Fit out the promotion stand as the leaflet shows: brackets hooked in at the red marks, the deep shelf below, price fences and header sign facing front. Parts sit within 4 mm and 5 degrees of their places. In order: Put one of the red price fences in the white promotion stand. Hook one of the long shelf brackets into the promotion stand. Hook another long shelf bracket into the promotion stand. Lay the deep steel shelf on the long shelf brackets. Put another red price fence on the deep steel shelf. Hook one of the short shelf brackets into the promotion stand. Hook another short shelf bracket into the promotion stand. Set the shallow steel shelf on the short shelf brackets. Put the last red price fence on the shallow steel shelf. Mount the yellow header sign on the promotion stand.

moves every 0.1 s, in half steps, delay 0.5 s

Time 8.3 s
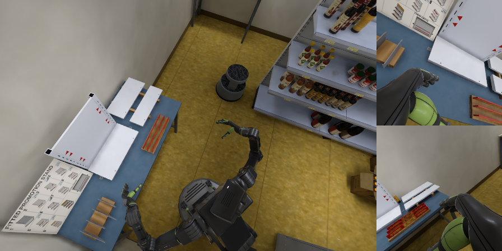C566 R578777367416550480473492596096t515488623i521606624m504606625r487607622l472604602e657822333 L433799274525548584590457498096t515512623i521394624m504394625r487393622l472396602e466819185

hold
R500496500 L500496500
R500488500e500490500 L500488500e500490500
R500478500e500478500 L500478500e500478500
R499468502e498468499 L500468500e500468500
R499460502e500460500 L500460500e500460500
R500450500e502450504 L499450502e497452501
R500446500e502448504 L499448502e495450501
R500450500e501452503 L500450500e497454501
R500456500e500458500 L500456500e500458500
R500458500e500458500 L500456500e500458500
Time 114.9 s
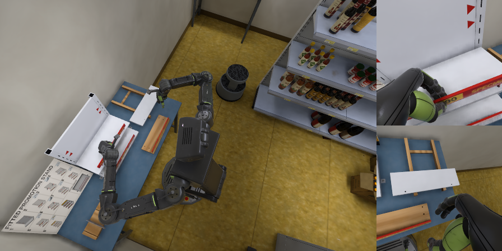C566 R472768410507591459462541583049t515515624i524579625m506579625r490541566l479539560e546732439 L393784337510594533594502467001t515463623i524448625m506447625r490457556l478458551e425737237

L502510497
L502508497
L501506498
hold
hold
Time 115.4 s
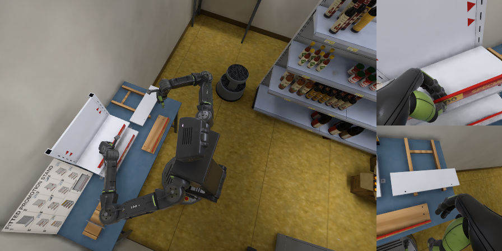C566 R472768410507591459462541583049t515515624i524579625m506579625r490541566l479539560e546732439 L393787337510594533594502467001t515463624i524448625m505447625r490457556l478458551e425738237

hold
L501498498
hold
hold
hold
Li497511495m500508496
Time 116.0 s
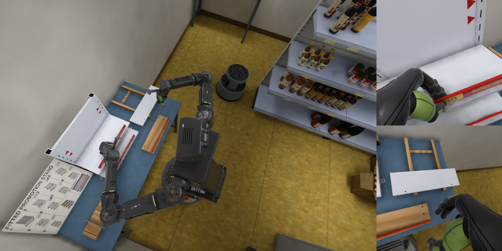C566 R472768410507591459462541583049t515515624i524579625m506579625r490541566l479539560e546732439 L393788337510594534594502467001t515463624i524448625m505447625r490457556l478458551e425739237

L501498498
hold
hold
Lt502487496i498508497m500505498
L501502498t501496499i499502499m500502499
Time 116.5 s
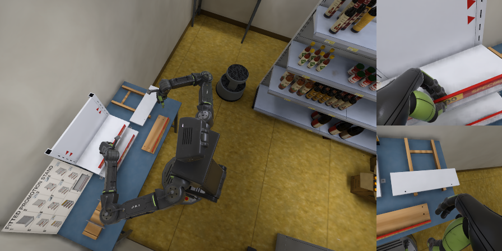C566 R472768410507591459462541583049t515515624i524579625m506579625r490541566l479539560e546732439 L393788337510594533594502467001t515463624i524448625m506447625r490457556l478458551e425739237

L503504499t500501500i500499500m500499500
Lt500503500i500497500m500497500
Lt500505500i500494500m500493500
Lt500509500i500487500m500489500r500500503l500500503
Lt500505500i500490500m500492500r500502506l501502505
Lt500502500i500495500r500502504l501503506
Lr500502505l500501503
Lr500501505l500500502
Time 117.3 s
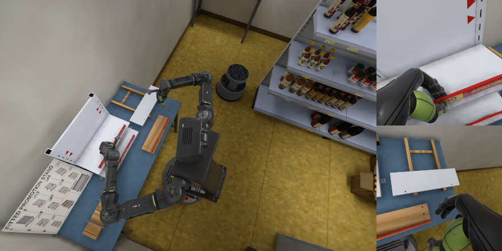C566 R472768410507591459462541583049t515515624i524579625m506579625r490541566l479539560e546732439 L393789338510594533594502467006t515466624i524445625m506444625r490457556l478458551e425739237

Ll500500502
hold
hold
L502496497l500500501
L502494497
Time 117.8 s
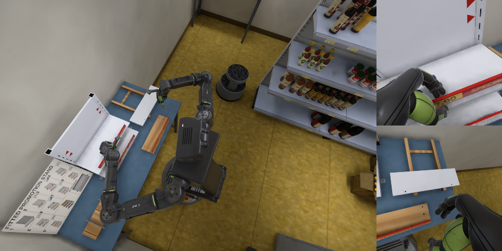C566 R472768410507591459462541583049t515515624i524579625m506579625r490541566l479539560e546732439 L393789338510594533594502467021t515472624i524435625m506435625r490459562l479460557e425739237

L501486498l501501501
L501476498
L501462498
L499452495
L493442484502496501500t500494499i499502499m500502499r500500499l500500499
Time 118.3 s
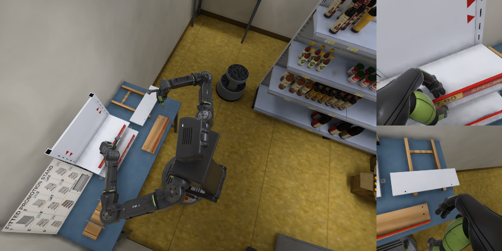C566 R472768410507591459462541583049t515515624i524579625m506579625r490541566l479539560e546732439 L393789337510594533594502467021t515471624i524435625m506435625r490460566l478460559e425739237

L484444472503488502500t500499500i499500500m500500501r499500500l500499500
L474462457504482505500t500493498i499503499m500503499r500500499l500500499
L470482448504478505500t501487497i499506499m500506498r500500497l500500497e510490471
L475490455502482504500t500502501i501498501m500501500r500500501l500500501
L483490469501488503500t500499500i501500500m500501500r500500501l500500501
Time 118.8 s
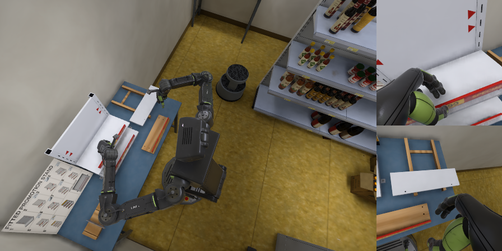C566 R472768410507591459462541583049t515515624i524579625m506579625r490541566l479539560e546732439 L392780337509594534595502467021t515471624i524436625m506435625r490460566l479461560e425736236

L495494485500494500500t499509502i501497501m500496502r500500502
hold
hold
L501498498
B500499501
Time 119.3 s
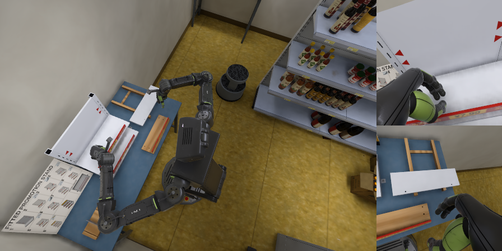C566 R472768410507591459462541583049t515515624i524579625m506579625r490541566l479539560e546731439 L385773327501593537598506483010t516464623i523438625m506439624r490460565l479461559e427732229

B502494510
B506486525
B510477541
L500498507 B514470554
B516465563
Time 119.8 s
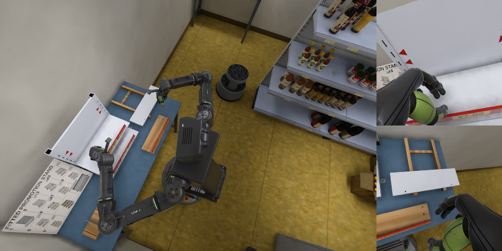C566 R472768410507591459462541583049t515515624i524579625m506579625r490541566l479539560e546731440 L385772326500593537599506484018t515470624i524436625m506436626r490460566l479461559e427732228

B518461570
B518461571
B518463567
B515468558
B511475546
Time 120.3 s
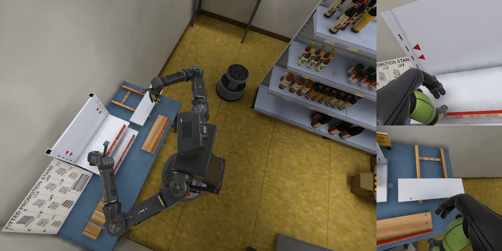C566 R455768413514591460449541576049t515515624i524579625m506579625r490541566l479539560e524732454 L382772316494593536600506500018t515470624i524436625m506436626r490460566l479461559e440732227

B508483532
B504492515
hold
hold
hold
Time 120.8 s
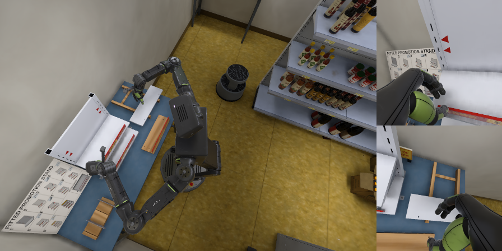C566 R432768414522591464435541563049t515515624i524579625m506579625r490541566l479539560e493732467 L381772304487593534597506521018t515470624i524436625m506436626r490460566l479461559e456732228

hold
hold
hold
hold
hold
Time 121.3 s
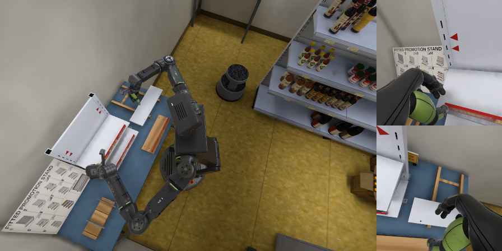C566 R428767412523591465432541561049t515515624i524579625m506579625r490541566l479539560e483731470 L382772300485593534596506526018t515470624i524436625m506436626r490460566l479461559e461732228

L501512482500492500500
L498528467500484500500
L500548449501476498500
L498560436501470498500
L498570427501464498500
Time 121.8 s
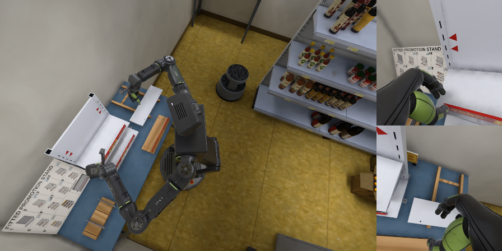C566 R428768413524591465432541561049t515515624i524579625m506579625r490541566l479539560e484731470 L382772301485593534597506525018t515470624i524436625m506436626r490460566l479461559e460732229

L498570423499462497500
L499570426500462496500e512522495
L501570427502462497500e507520500
L503570428501460498500
L503566430501460498500
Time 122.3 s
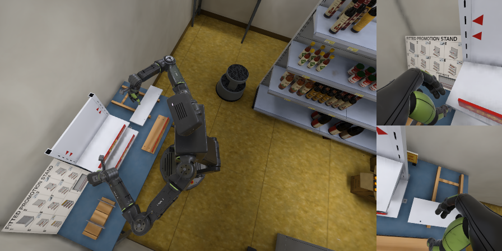C566 R428768413523591465432541561049t515515624i524579625m506579625r490541566l479539560e484731470 L380784289480593531590505544019t515470624i524436625m506436626r490460566l479461559e463736227

L504566433502462497500
L505566431502462497500
L506560439501464498500
L506552446499468497500
L508540458499476497500e494512510
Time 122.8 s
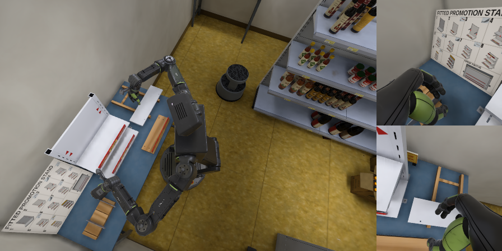C566 R428768413523591465432541561049t515515624i524579625m506579625r490541566l479539560e484732470 L380805267472593523566502575019t515470624i524436625m506436626r490460566l479461559e467745225

L504524472501484498500
L503510488500492500500
L503504495500496500500
hold
hold
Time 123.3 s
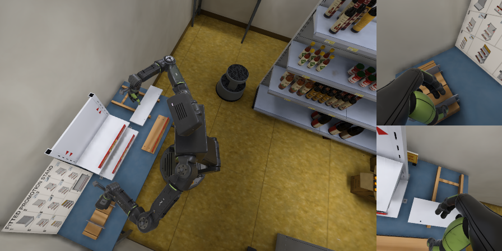C566 R428768413523591465432541561049t515515624i524579625m506579625r490541566l479539560e484731470 L381820251469594514540499591019t515470624i524436625m506436626r490460566l479461559e468751228

hold
L502496501
L501504503
L499518502500502500500
L499530502
L500534500
L501534503499500502500
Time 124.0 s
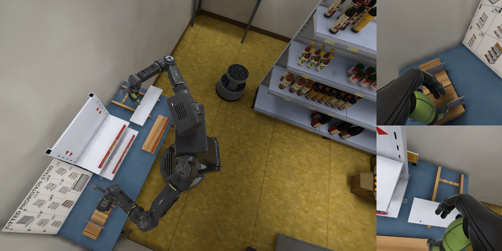C566 R428768413523591465432541561049t515515624i524579625m506579625r490541566l479539560e484731470 L381822250469594513537499593019t515470624i524436625m506436626r490460566l479461559e467752228

L502528501
L501518498
hold
hold
Lt500495500i500505500m500506500
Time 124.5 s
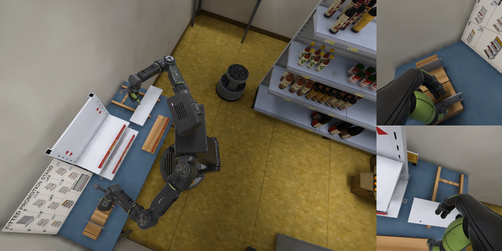C566 R428768413523591465432541561049t515515624i524579625m506579625r490541566l479539560e484731470 L380829250469594514537499593019t515470624i524436625m506436626r490460566l479461559e466755231

hold
Li500505500m500506500
Lt500496500i500505500m500506500
L503498499t500496500i500505500m500506500
Lt500496500i500506500m500506499
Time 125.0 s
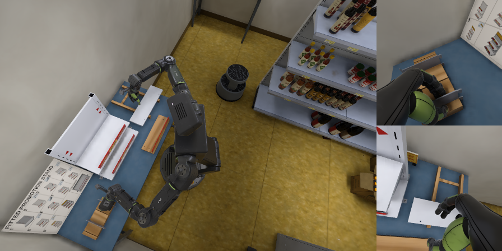C566 R428768413523591465432541561049t515515624i524579625m506579625r490541566l479539560e484731470 L380832250468594513537499593017t515469624i524437625m506437626r490460566l479461559e466757232

Lt500496500i500505500m500504499
Lm500501499
Lt501493498i499503498m499505498r500500499
Lt502486495i498507497m499508496r500500497l501500498
Lt502481491i497509495m499511494
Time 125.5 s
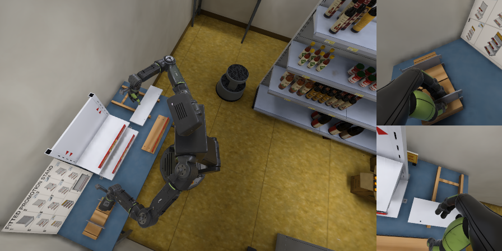C566 R428768413523591465432541561049t515515624i524579625m506579625r490541566l479539560e484731470 L380832250468594513537499593001t515462624i524446626m507447626r490460566l479461559e466757232

L502498501t502482492r500500497l501500497
Lt502481492i497510496m499511494r500500497
Lm498511495r500500497l501500498
Lr500500497l500500498
L502494501
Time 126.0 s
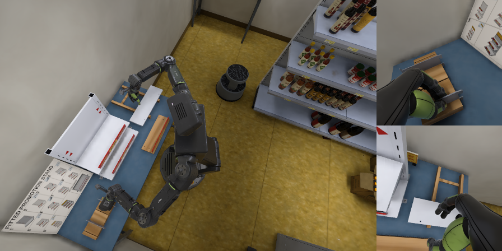C566 R428768413523591465432541561049t515515624i524579625m506579625r490541566l479539560e484731470 L380832250468594513537499593000t515460624i524448625m507448625r490460564l479461558e466757232

L502486501r500499497l500500498
L502472501
L502456501l500499498e500478488
L502444501e499472486
L497428510r499499499e495470488
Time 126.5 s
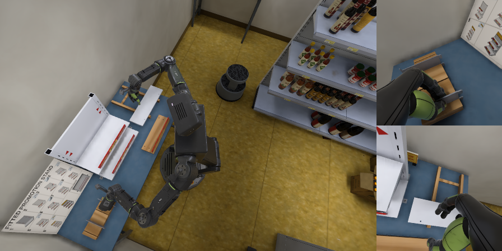C566 R428768413523591465432541561049t515515624i524579625m506579625r490541566l479539560e484731470 L380832250468594513537499593000t515460624i523448625m506448626r490460560l479461554e466757232

L491416523e489470496
L483410541497500501500r500499499l500499499e476472509
L479414557e463476525
L477420568497500501500
L474420568r499499499l500499500
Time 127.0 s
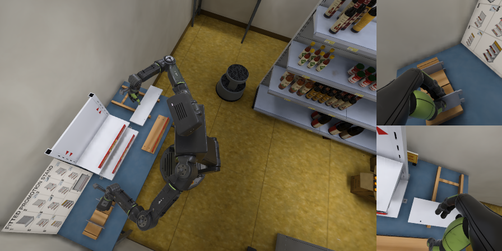C566 R428768413523591465432541561049t515515624i524579625m506579625r490541566l479539560e484732470 L380820251468594513537499593000t514461624i523448625m506449626r490459557l479460552e466751229

L474422568497498501500
L475420567
L475420567497500501500e455470550
L475422567497500501500e455464555
L474422568e455462562
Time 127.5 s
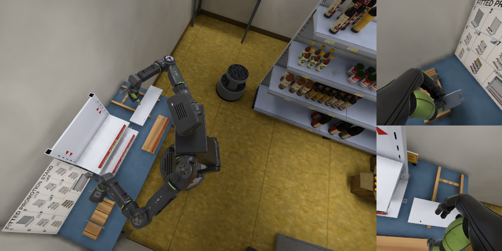C566 R428768413524591465432541561049t515515624i524579625m506579625r490541566l479539560e484731470 L374798266467594511537502593000t514461624i523448625m506449626r490458556l478459551e458745234

L475422567497498501500
L475422567
L476424565498500503500
L472430560498500503500
L470442552
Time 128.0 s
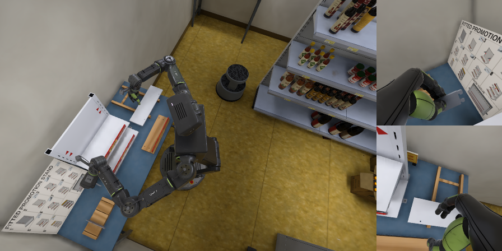C566 R428768413524591465432541561049t515515624i524579625m506579625r490541566l479539560e484731470 L367778284467594509536504593000t514461624i523448625m506449626r489457556l478458551e446737248

L471462539
L475480523
L486492508
hold
L502496497
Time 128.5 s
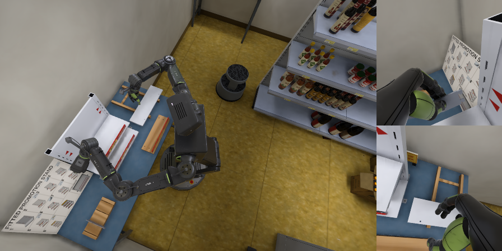C566 R428768413523591465432541561049t515515624i524579625m506579625r490541566l479539560e484731470 L358759301465594506535507593000t515461624i523448625m506449626r489457556l478458551e438727267

hold
L501496498498500499500
L497496498497500498500
L490496497494500499500
L489494496494500499500
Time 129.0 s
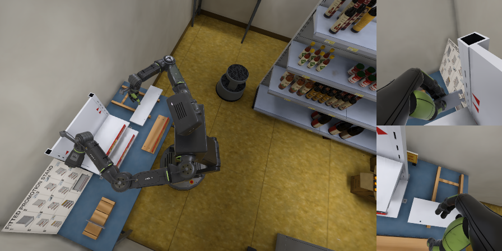C566 R428768413524591465432541561049t515515624i524579625m506579625r490541566l479539560e484731470 L355757304465594506535507593000t515461624i523448625m506449626r489457556l478458551e436726273

L489494496495500497500
L495494497
Lt501481492i498509496
hold
hold
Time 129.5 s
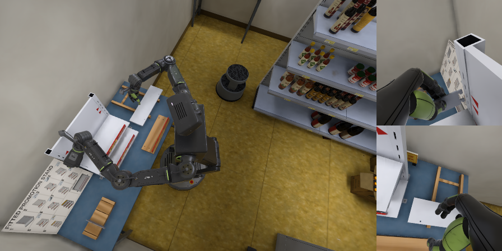C566 R428768413523591465432541561049t515515624i524579625m506579625r490541566l479539560e484731470 L353757304466594503535510593000t515461624i523448625m506449626r489457556l478458551e436725275

hold
hold
L500498500500498500500
L499498502500496500500
L497498501
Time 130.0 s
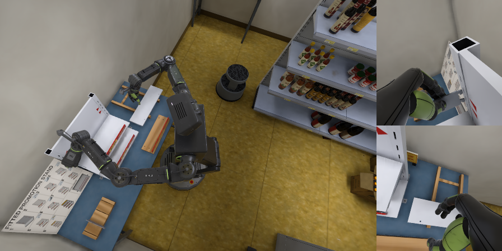C566 R428768413523591465432541561049t515515624i524579625m506579625r490541566l479539560e484731470 L351756304467595501536511593000t514461624i523448625m506449626r489457556l478458551e436724278

L498498499
L498496499
Lt502481493i499508497m499511494
L504498498
L503498499
hold
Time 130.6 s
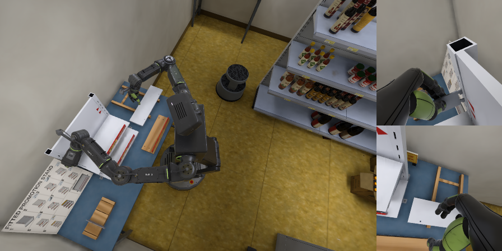C566 R428768413523591465432541561049t515515624i524579625m506579625r490541566l479539560e484731470 L350756304468595501534511594000t514460624i523449625m506448626r489457556l478458551e436724280

hold
hold
hold
hold
L501496498
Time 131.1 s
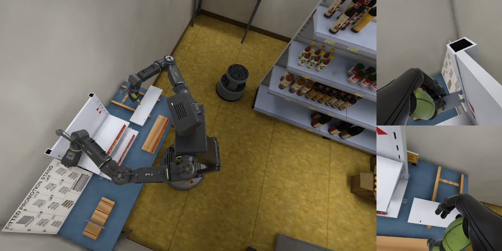C566 R427768413524591465432541561049t515515624i524579625m506579625r490541566l479539560e484731470 L350756304468595501534511593000t514460624i525448625m505448626r489457556l478458551e435724280

L498496499
L497496501
L497496501501500503500
L497496501
L496498500
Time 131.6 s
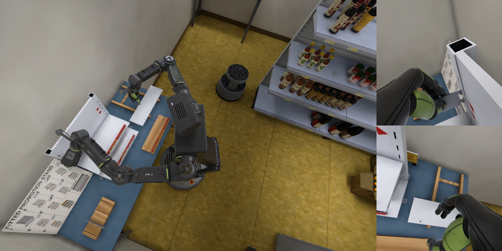C566 R428768413523591465432541561049t515515624i524579625m506579625r490541566l479539560e484731470 L350756304467595501534511593000t514460624i525448625m505448626r489457556l478458551e435724280

hold
hold
hold
hold
hold
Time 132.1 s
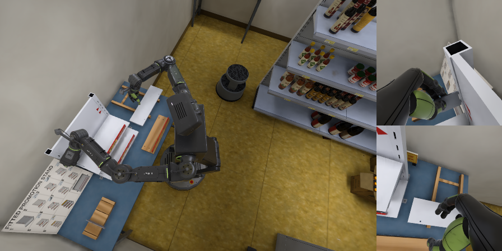C566 R428768413523591465432541561049t515515624i524579625m506579625r490541566l479539560e484731470 L348756305466594501534511593000t514460624i525448625m505448626r489457556l478458551e435724282

hold
Lt503481492i497509496
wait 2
L504498498
L504502498
L504506498
L504508498
L504508498
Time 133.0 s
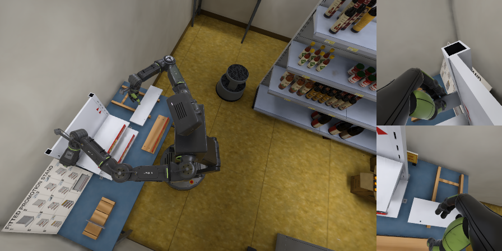C566 R428768413523591465432541561049t515515624i524579625m506579625r490541566l479539560e484731470 L348756305466594501534511593000t514460624i524449625m505448626r489457556l478458551e435723283

L504506498
L502504497
hold
L504500498
L509500496
L510498494
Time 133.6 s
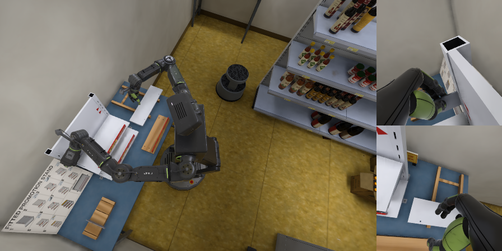C566 R428768413523591465432541561049t515515624i524579625m506579625r490541566l479539560e484731470 L348759305466594501534511593000t514460624i524449625m505448626r489457556l478458551e435725283

L509498492
L508498493
hold
hold
L505496496500500500500
